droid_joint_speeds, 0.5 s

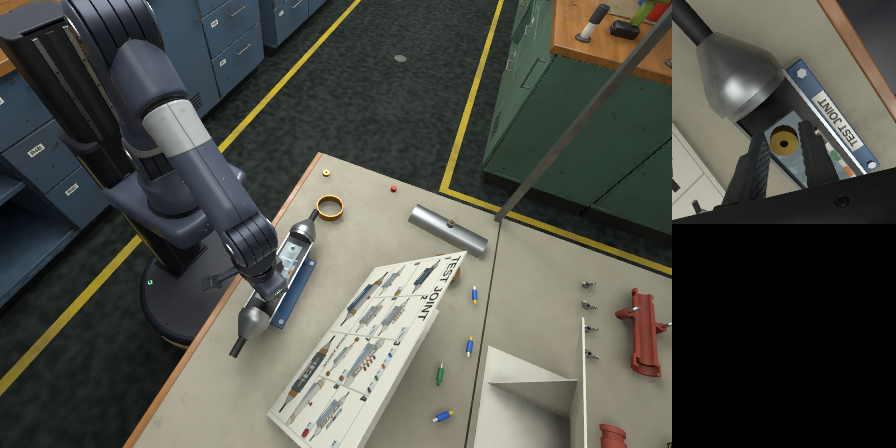R joints 17 29 94 0 56 -93, 456 -121 106, 0 0 -100, -97 25 0, 28. Torso joints 455. Base. Camera 680 -304 785, -23 51 -83, 86 51 8

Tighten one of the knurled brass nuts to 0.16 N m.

[0.00, -0.01, 0.01, 0.00, -0.02, -2.01, 0.75, 0.000, 0.000, 0.000, 0.000]
